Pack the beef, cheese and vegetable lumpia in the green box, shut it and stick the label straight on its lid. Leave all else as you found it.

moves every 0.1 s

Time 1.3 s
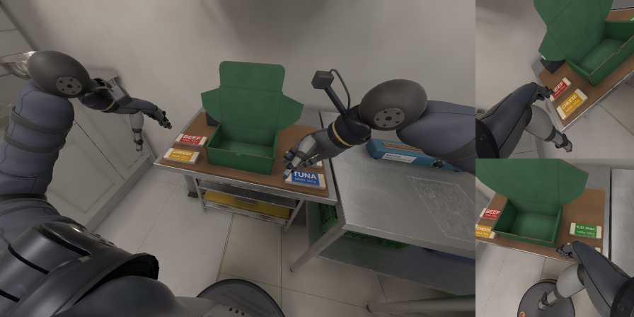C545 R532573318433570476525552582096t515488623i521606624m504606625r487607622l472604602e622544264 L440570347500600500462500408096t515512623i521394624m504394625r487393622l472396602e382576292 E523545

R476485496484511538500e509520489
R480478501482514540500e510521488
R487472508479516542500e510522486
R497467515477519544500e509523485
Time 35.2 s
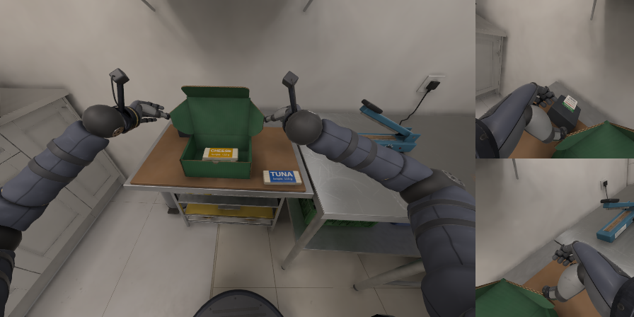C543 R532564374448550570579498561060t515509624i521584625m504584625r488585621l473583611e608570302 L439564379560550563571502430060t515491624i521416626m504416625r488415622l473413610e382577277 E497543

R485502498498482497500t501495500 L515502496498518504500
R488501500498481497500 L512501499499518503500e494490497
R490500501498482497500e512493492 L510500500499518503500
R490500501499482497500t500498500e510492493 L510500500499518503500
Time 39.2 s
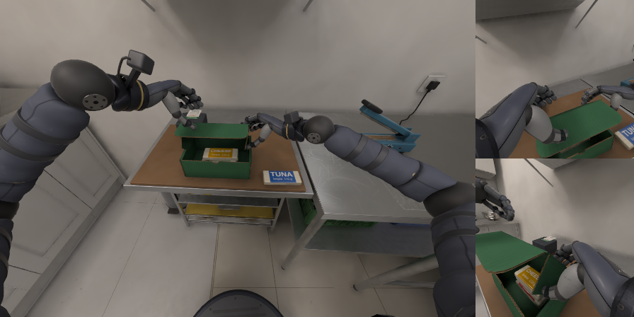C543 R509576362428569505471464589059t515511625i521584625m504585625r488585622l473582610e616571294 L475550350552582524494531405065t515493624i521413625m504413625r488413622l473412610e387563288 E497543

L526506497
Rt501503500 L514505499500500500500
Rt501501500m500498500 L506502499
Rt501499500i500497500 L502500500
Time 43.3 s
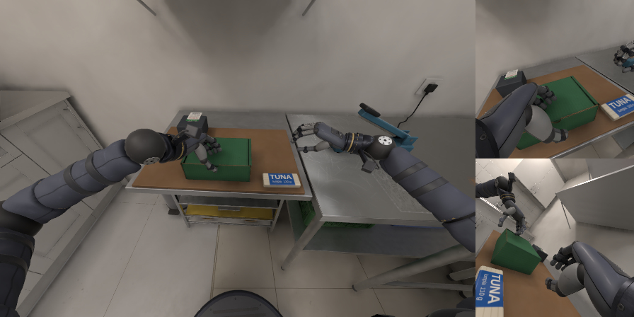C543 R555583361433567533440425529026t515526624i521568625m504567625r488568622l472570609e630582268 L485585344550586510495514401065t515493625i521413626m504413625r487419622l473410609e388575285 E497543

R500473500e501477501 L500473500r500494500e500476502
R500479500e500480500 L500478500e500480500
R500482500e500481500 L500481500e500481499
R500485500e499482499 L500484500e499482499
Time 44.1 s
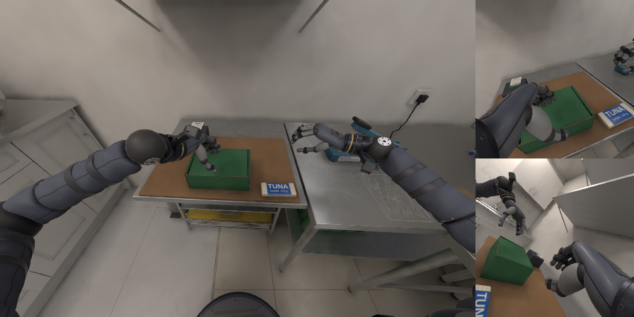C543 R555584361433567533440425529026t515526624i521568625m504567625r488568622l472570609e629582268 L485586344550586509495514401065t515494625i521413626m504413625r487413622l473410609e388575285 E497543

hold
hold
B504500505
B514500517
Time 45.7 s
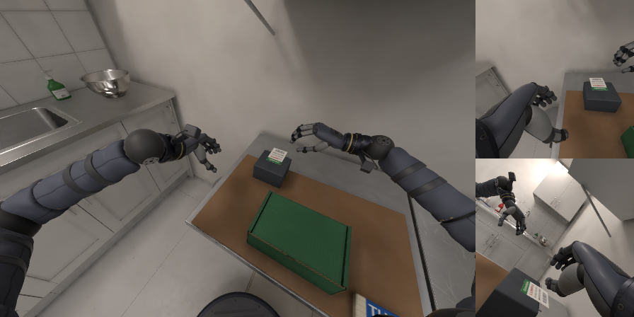C543 R555584360433567532440426529026t515526624i521568625m504567625r488568622l472570609e630582266 L484586344551586509495513401065t515494625i521413626m504413625r487413622l473410609e389575284 E497543

R503498496 L503498497
hold
hold
R499500501
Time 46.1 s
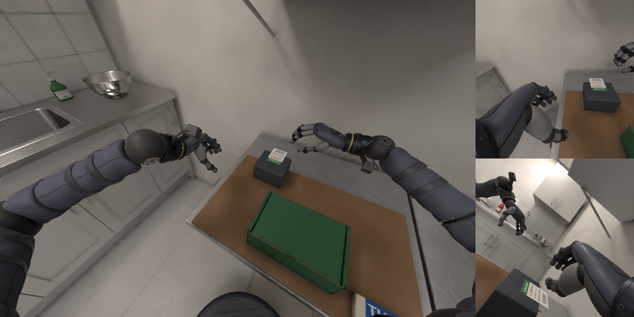C543 R555584361433566533440425529026t515526624i521568625m504567625r488568622l472570609e629582268 L484585344550586510495514401065t515494625i521413626m504413625r487413622l473410609e388575286 E497543

hold
hold
hold
R503507506500494500500
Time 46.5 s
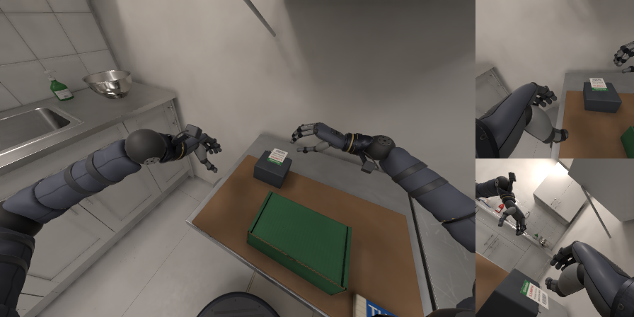C543 R555584361433567532440425529026t515526624i521568625m504567625r488568622l472570609e629582268 L484585344550586509495514401065t515494625i521413626m504413625r487413622l473410609e388575286 E497543

R505515514500488500500
R505520519500486500500
R505521519500485499500
R505519517500484499500
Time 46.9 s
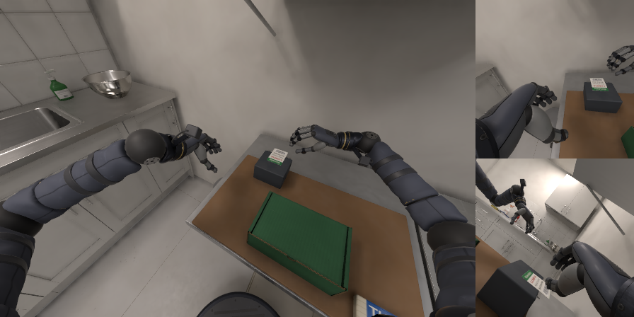C543 R557592368427567517435426515026t515526624i521568625m504567625r488568622l472570609e620588280 L484585344550586509495514401065t515494625i521413626m504413625r487413622l473410609e388575285 E497543

R504519515500485500500
R504522513500489500500
R504524510500494499500
R503522506
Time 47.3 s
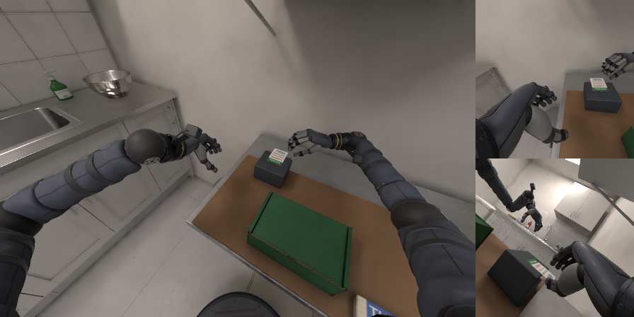C543 R559602372426567507434425506026t515526624i521568625m504567625r488568622l472570609e608588293 L485585344550586509495514401065t515494625i521413626m504413625r487413622l473410609e388575285 E497543

R502518503
R501512502
R501507501
hold
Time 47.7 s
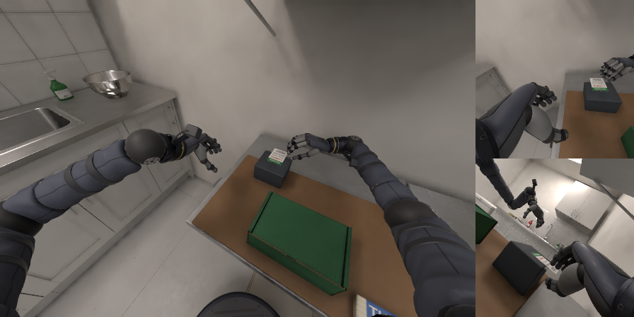C543 R559606373426567507433426506026t515526624i521568625m504567625r488568622l472570609e606589295 L485585344550586509495514401065t515494625i521413626m504413625r487413622l473410609e388575285 E497543

hold
hold
hold
R493500503
R487501506
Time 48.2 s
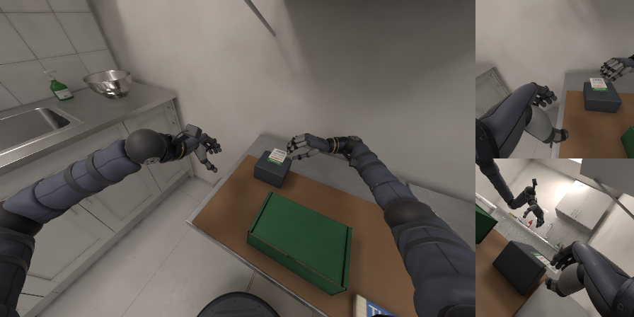C543 R558606374426567507433426506026t515526624i521568625m504567625r488568622l472570609e605589295 L484585344550586509495514401065t515494625i521413626m504413625r487413622l473410609e388575285 E497543

R484501508
R484501508e492497508
R485500507
R487500506t500504500i500496500m500496500r500496500l500496500
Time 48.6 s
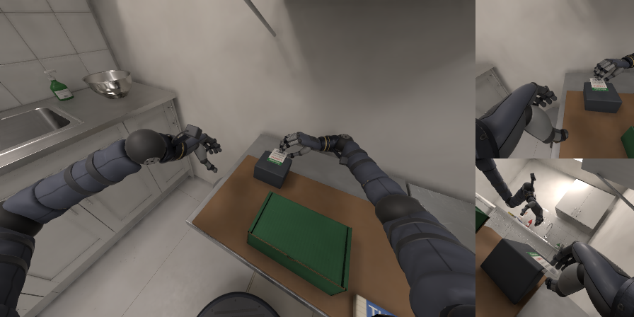C543 R552607377426567507433426506026t515526624i521568625m504567625r488568622l472570609e602588298 L485585344550586509495514401065t515494625i521413626m504413625r487413622l473410609e388575285 E497543

R491499503i500495500r500495500l500495500
R496497501t500504500i500495500m500495500r500495500l500495500
Rt500504500i500495500m500495500r500495500l500494500
Rt500504500i500495500m500495500r500495500l500494500
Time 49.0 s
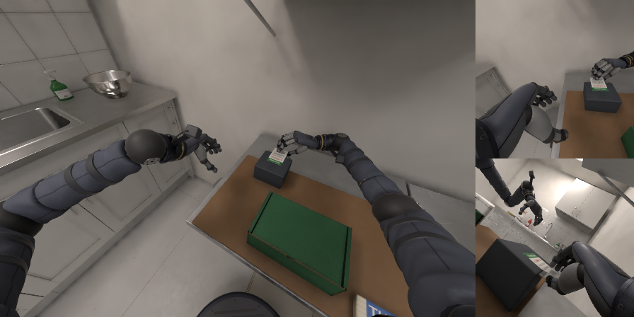C543 R549606378426567507433426506016t515531624i521562625m504562625r488562622l472564609e600588299 L485585344550586509495514401065t515494625i521413626m504413625r487413622l473410609e388575285 E497543

Rt500504500i500495500m500495500r500495500l500494500
Rt500504500i500494500m500495500r500495500l500494500
Rt499504500i500494500m500495500r500495500l500494500
Rt499504500i500494500m500495500r500495500l500495500
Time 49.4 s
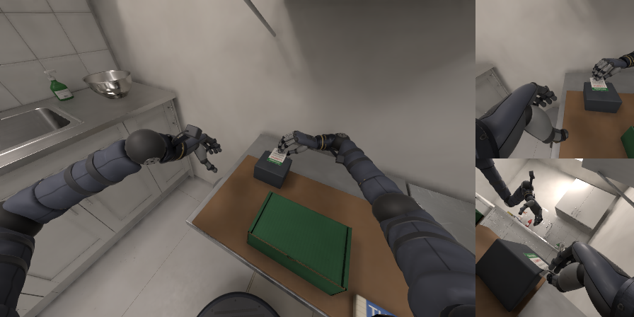C543 R549606378426567507433426506005t515535625i521555626m504556626r488556622l472556610e600588299 L485585344550586509495514401065t515494625i521413626m504413625r487413622l473410609e388575285 E497543

R500498500t500501500i500498500m500499500r500494500l501496500
R499490499t500507498i500497499m500499499
R498480497t501513495i500496497m500498498
R498472496t502515495i499494497m500497498
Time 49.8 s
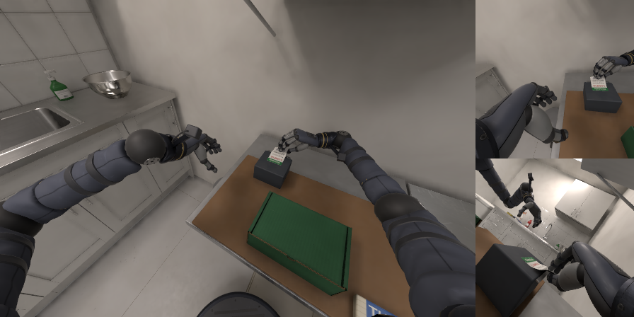C543 R549602377426567507433426506000t515539624i521552625m504555625r488550622l473552610e602588298 L484585344550586509495514401065t515494625i521413626m504413625r487413622l473410609e388575285 E497543

R498469495t501511496
R495469494500502501500i499492497m500496498r500499500l500498500
R493472493500505501500e517497488
R492479492500510502500e521502480
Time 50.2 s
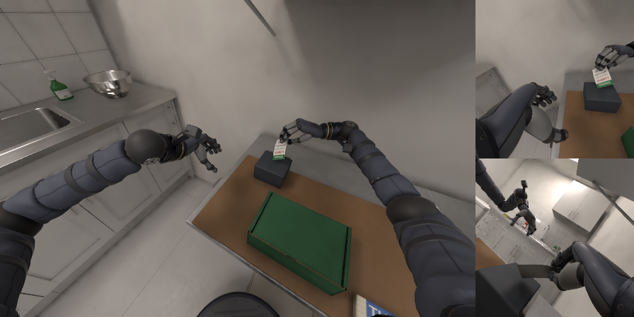C543 R547589375426567509434426508000t515541623i520552625m504554624r488549622l473551610e608586295 L485585344551586509495514401065t515494625i521413626m504413625r487413622l473410609e388575285 E497543

R492487492501515503500e523508473
R492490492502517504500e522509471
R491490491502517504500
R490490491501517504500
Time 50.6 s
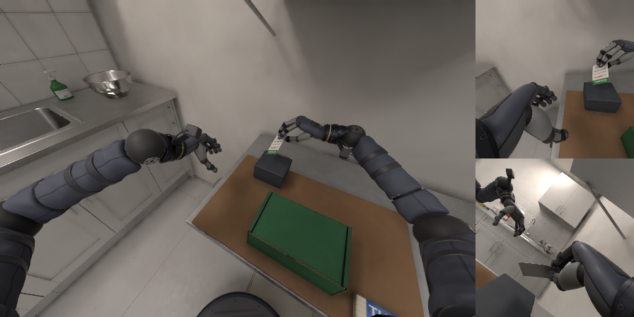C543 R543584372428563528441422521000t515541623i520552625m504554624r488549622l473550610e617589283 L484585344551586509495514401065t515494625i521413626m504413625r487413622l473410609e388575285 E497543

R489490491501517504500
R490491492501516503500
R492492493501513502500
R495495496501508502500
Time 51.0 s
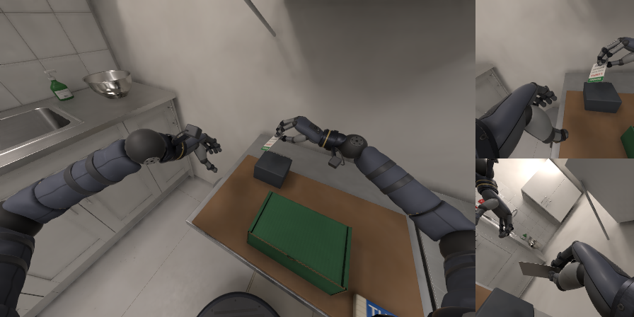C543 R540580369433560544450420533000t515541623i520552625m504554624r488549622l473550610e623587275 L485585344551586509495514401065t515494625i521413626m504413625r487413622l473410609e388575285 E497543

R497497498501504501500
hold
hold
hold
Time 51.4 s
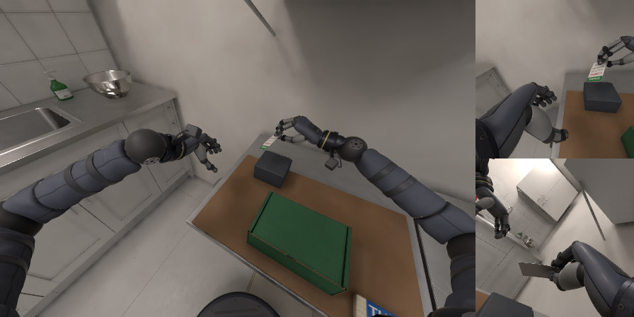C543 R539579369434559547452419534000t515541623i520552625m504554624r488549622l473550610e624586274 L485585344550586509495514401065t515494625i521413626m504413625r487413622l473410609e388575285 E497543

B497500497
B488500488
B475500477
R503498496500501501500 B462501470
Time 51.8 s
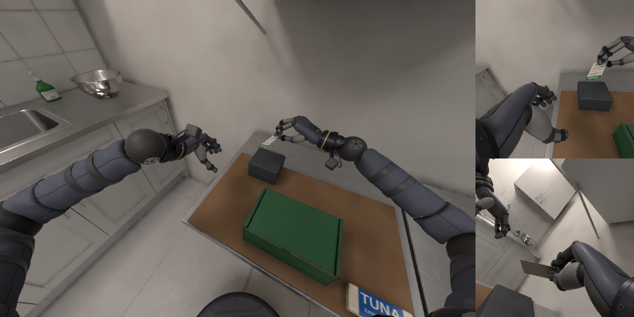C543 R539580369434559547452419535000t515541623i520552625m504554624r488549622l473550610e625586273 L485586344551586509495513401065t515494625i521413626m504413625r487413622l473410609e389575284 E497543

L502497495 B451501464
L500498497 B443501455
B439501449
B437502444
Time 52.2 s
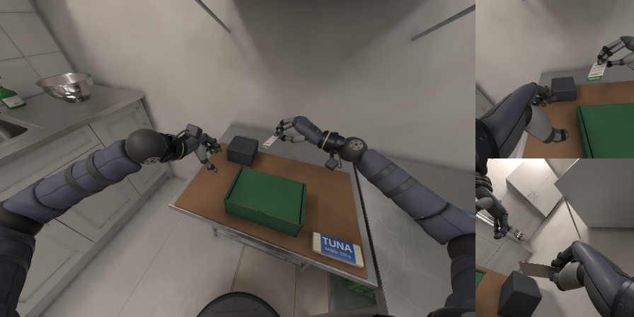C543 R539579369434559547453419535000t515541623i520552625m504554624r488549622l473550610e625586274 L485585344551586509495514401065t515494625i521413626m504413625r487413622l473410609e388575285 E497543

R501500500 L501500500 B439502444
B444501449
B452501456
B462500464
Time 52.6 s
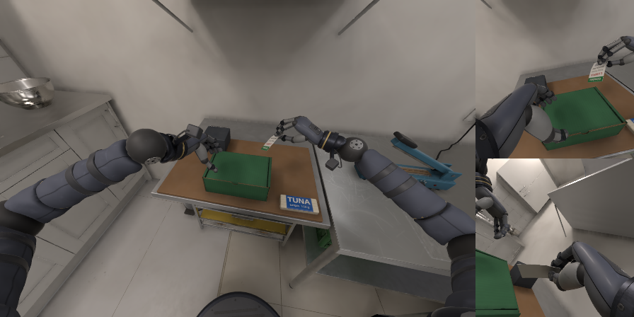C543 R539579369434558548453419535000t515541623i520552625m504554624r488549622l473550610e624587275 L485585344550586510495514401065t515494625i521413626m504413625r487413622l473410609e388575287 E497543

R498501502 L498501502 B474499475
B487499488
R497501503
L498502502
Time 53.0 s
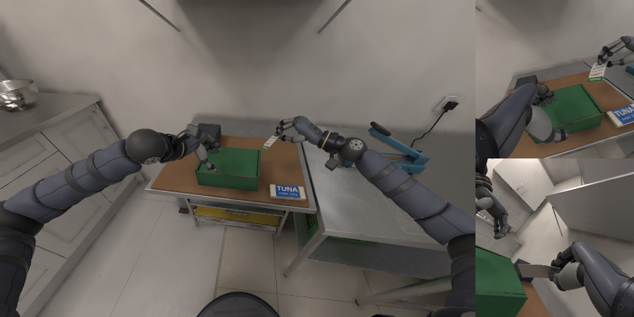C543 R539579369434558548453419535000t515541623i520552625m504554624r488549622l473550610e624586275 L485585344550586510495514401065t515494625i521413626m504413625r487413622l473410609e388575286 E497543

hold
Rm501496498
hold
hold
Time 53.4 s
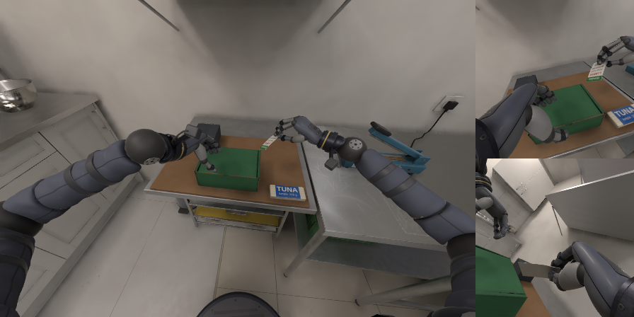C543 R539579369434559548453419535000t515541623i520552625m504553624r488549622l473550610e624586274 L485585344550586509495514401065t515494625i521413626m504413625r487413622l473410609e388575286 E497543

R500501501
hold
hold
R488501497505502499500 L495501505500506505500 B500500500
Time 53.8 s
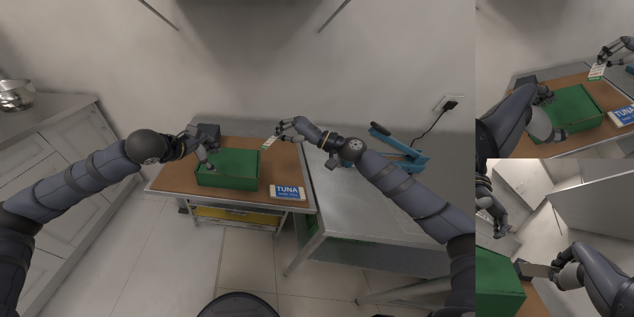C543 R539579369434559548453419535000t515541623i520552625m505553624r488549622l473550610e624586274 L485585344550586509495514401065t515494625i521413626m504413625r487413622l473410609e388575285 E497543

R476503495511504498500 L489503511500511511500
R468504494514505497500 L486504514500513513500
R465504494515506497500 L487504513500514513500
R463503493515506497500 L488504513500514513500
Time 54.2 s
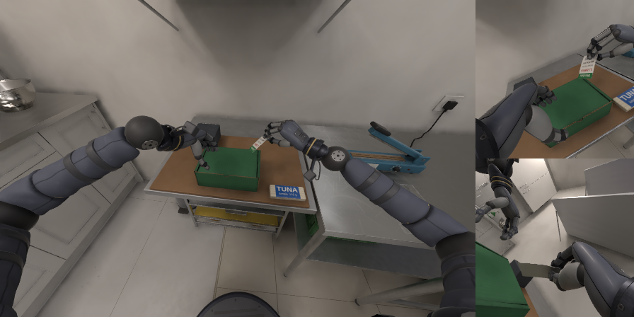C543 R527581367440551562452415523000t515541623i520552625m505553624r488549622l473550610e622589276 L479587349536593501475511404065t515494625i521413626m504413625r487413622l473410609e388571287 E497543

R464503492515506496500e499476522 L487504513500514513500
R466502492513506493500e496469528 L487504513500514513500
R466504493511506489500 L487504512500514513500
R466505494510506488500 L488504512501514513500
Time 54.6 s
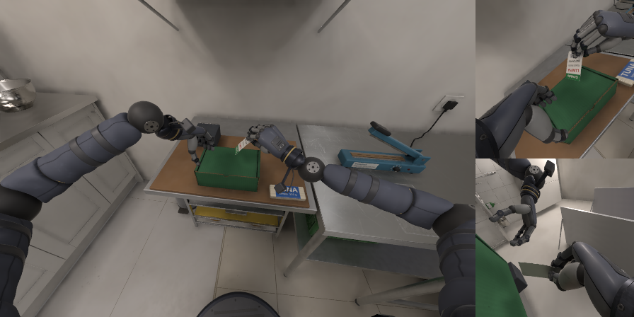C543 R512581365451542576445417511000t515541623i520552625m505553624r488549622l473550610e619578288 L473589354517598495454504411065t515494625i521413626m504413625r487413622l473410609e390566290 E497543

R465505494509506488500 L488504513501513513500
R464505494509507487500 L488505512500513512500
R465504494510506487500 L489504510500512511500
R471504494509505490500 L493502506500507507500
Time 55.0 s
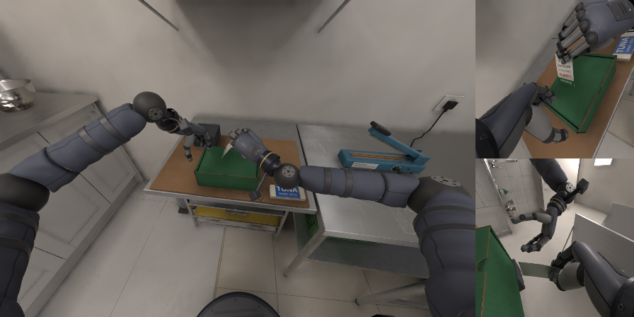C543 R498583363466538586431428505000t515541623i520552625m505553624r488549622l473550610e609572300 L467591359498600494438494422065t515494625i521413626m504413625r487413622l473410609e394563294 E497543

R479502496506504493500t501507498m500495498
R488501497503502496500
R493500498502501498500 L501500499501500500500
hold
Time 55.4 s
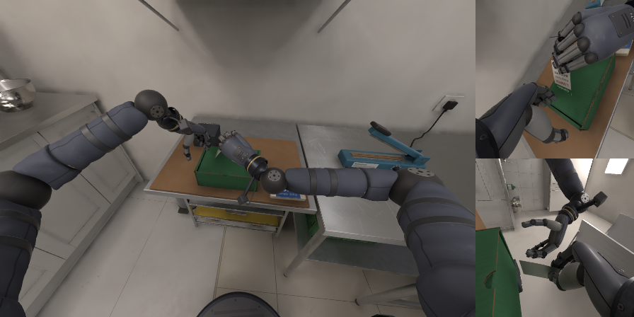C543 R491584362473535590426432504000t515540623i520551625m505552624r488549622l473550610e602572305 L466591359496600495436493423065t515494625i521413626m504413625r487413622l473410609e394563294 E497543

Rt501509497m500497498r500499500 L500500500
hold
hold
R507509499500499498500
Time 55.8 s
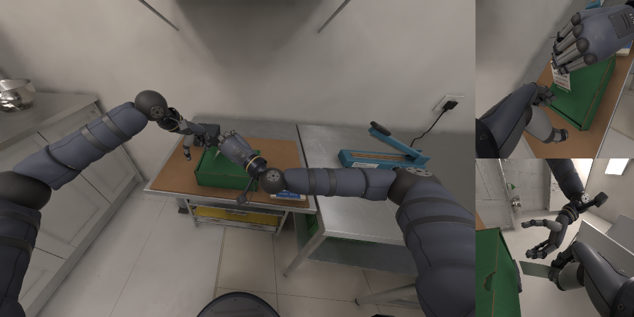C543 R491584362473534590426432504000t515541623i520551625m504553624r488548622l473550610e602572305 L466591359496600495436493423065t515494625i521413626m504413625r487413622l473410609e394563294 E497543

R513518499500498496500 L501500499
R515522498500498496500 L510504497
R515521498499499496500 L520508494
R513519499499500495500 L525510493
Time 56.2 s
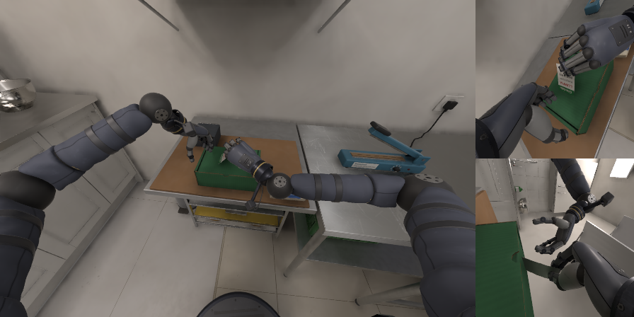C543 R497592361473536589422437502000t515541623i520551625m504553624r488548622l473550610e607574301 L470593358496600495436493423065t515494625i521413626m504413625r487413622l473410609e396564295 E497543

R510518499499500494500 L526510493
R506517499499500493500 L522510494
R503515499499500493500 L518511496e509501506
R501509500 L512511498e505502503
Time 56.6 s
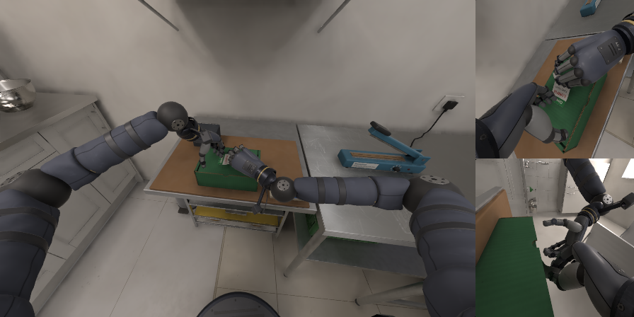C543 R500599361477540589417445503000t515541623i520551625m504553624r488548622l473550610e608573300 L480598356495600495436493423065t515494625i521413626m504413625r487413622l473410609e400566298 E497543

L506511499
L502512499
L501510500
L501506500
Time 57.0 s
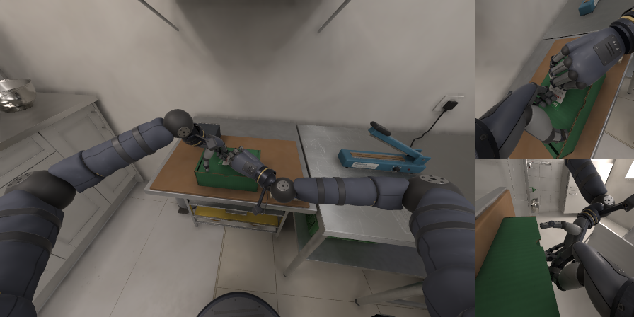C543 R500600361477540589416445503000t515541623i520551625m504553624r488548622l473550610e608573300 L482602356496600495436494423065t515494625i521414626m504414625r487413622l473410609e401568299 E497543

L500506499
hold
hold
R498499500t500504499i500497499m500498499 Lm500498501
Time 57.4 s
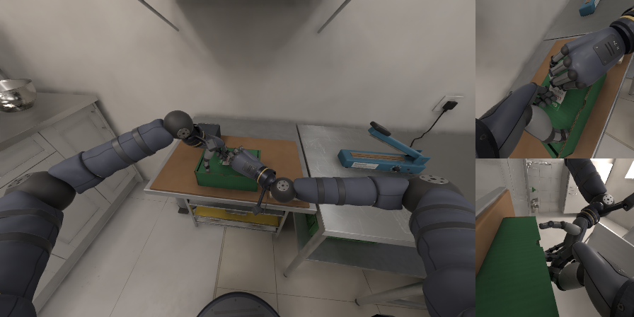C543 R500600361477540589416445503000t515541623i520551625m504553624r488548622l473550610e608573301 L482602356497600496437495423064t515494625i521414625m504414625r487413622l473410609e401568299 E497543

R497498500t501500500i500499500m500499500 Li500499500
R496498501t500499500i500502500m500501500r500502500l500502500 Li500498500
R496498501t500498500i500503500m500503500r500503500l500503500
R497498501t500497500i500505500m500504500r500505500l500505500 Li501498500m500497501
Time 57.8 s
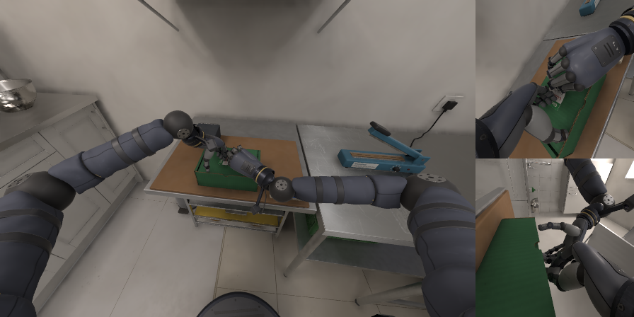C543 R499599361477540589416445503000t515538624i520553625m504555625r488549622l473551609e607573302 L482602356497600496437495423065t515494625i521414625m504414625r487413622l473410609e401568299 E497543

R499498501t501492500i500511500m500509500r500512500l499511500
R502498500t501488500i500511500m500510500r500517501l500513500
R506499500t501487500i500509501m500508501r500512500l500509500 Lm501497501
R510499499t500490500m500506501r500507500l501508500
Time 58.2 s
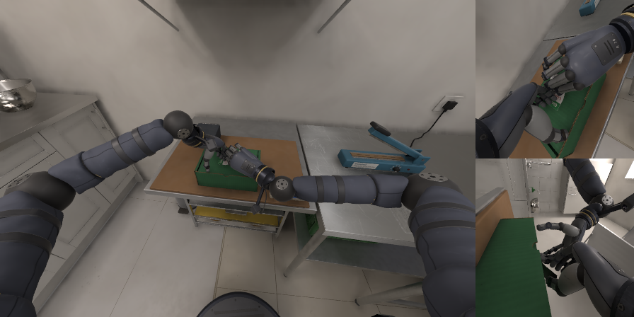C543 R499599361477540589416445503021t517528624i520564625m504564624r488565622l472564610e608572301 L482602356497600496436495423065t515494625i521413625m504414625r487413622l473410609e401568299 E497543

R515498498t499490500i501505501m500507501r500505499l500507500
R520498497t499495500i501506500m500507500r500506500l500509500 Lm500497501
R524499498t499499501
R527497498500500501500t499502501i500503500m500502500
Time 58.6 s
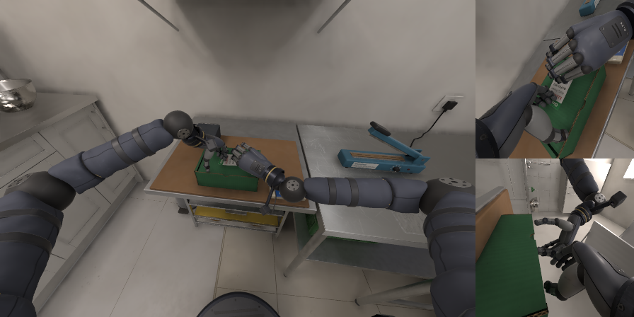C543 R507598359477540589416445503037t515520624i521570625m504572625r488571622l473573610e615571296 L482602356497600496436495423066t515494625i521412625m504413625r487413622l473410609e401568299 E497543

R529494497501500504500
R531490496501500509500
R533486496501500514500
R534483497502500516500
